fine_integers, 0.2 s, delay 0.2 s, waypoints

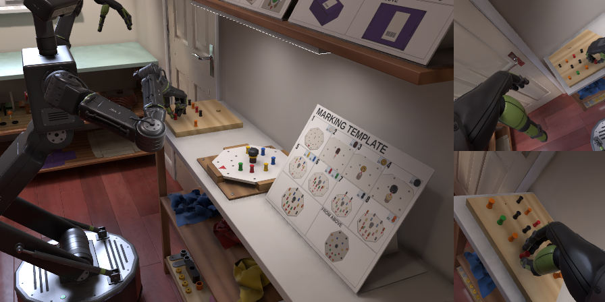R 442 -87 47, 7 3 -100, 89 45 8, 12, tips 15 33 125, 24 61 125, 6 61 125, -10 40 66, -21 39 59. L 288 176 343, 0 0 -100, -100 0 0, 96, tips 15 12 123, 21 -106 124, 4 -106 125, -13 -107 122, -28 -104 102. Base. Camera -25 -1737 685, 35 84 -42, 92 -38 0
44221,-8720,4680,16128,26386,1016,1222,1518,3344,12461,2357,6069,12541,614,6065,12544,-962,4003,6595,-2115,3945,5942,28756,17596,34289,22214,-22204,-13,9600,1502,1197,12309,2111,-10564,12424,399,-10618,12530,-1255,-10691,12154,-2815,-10436,10223,0,0,0

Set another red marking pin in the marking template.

44262,-8795,4085,16125,26385,1055,0,1523,3553,12382,2379,5742,12575,616,5187,12565,-964,4004,6609,-2092,3946,5946,28770,17591,34289,22220,-22210,-7,9600,1500,1194,12310,2112,-10562,12425,399,-10616,12531,-1257,-10692,12153,-2816,-10435,10223,-24,10,2
